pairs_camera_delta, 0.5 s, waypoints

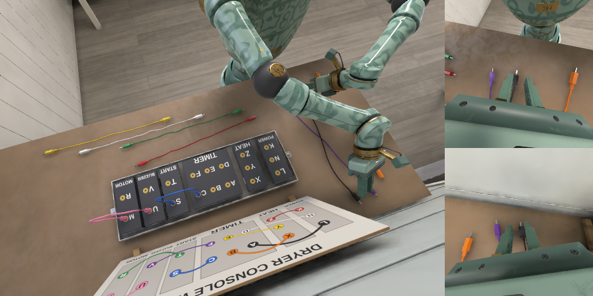R 433 129 636, 21 90 38, -81 37 -45, 24. L 304 -227 781, -47 -9 88, 85 -31 43, 24. Base. Camera 1534, -2 -37 -93

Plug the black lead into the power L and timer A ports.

R: position x=-12 y=+19 z=+28 rotation rx=+8.7 ry=+13.9 rz=-6.0 | L: position x=-14 y=+18 z=+26 rotation rx=+8.1 ry=+13.8 rz=-6.6 | base forward=+0 left=+1 turn_left=+0.0
